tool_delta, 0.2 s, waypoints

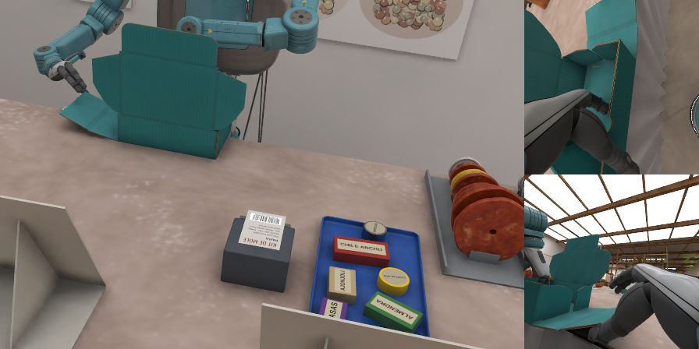R -397 686 1544, 73 48 -49, -5 -68 -73, 77, tips 15 0 125, 21 92 125, 4 92 125. L -110 707 1529, 46 88 13, 60 -41 68, 96, tips 16 12 123, 21 -95 127, 4 -106 125. Base. Camera 747, 6 50 87, 99 -12 0

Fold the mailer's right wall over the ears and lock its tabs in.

R532540495499501505499t500501500i500500500m500499500 L500502510495500501499t500500500i502504501m500500500 B500500500
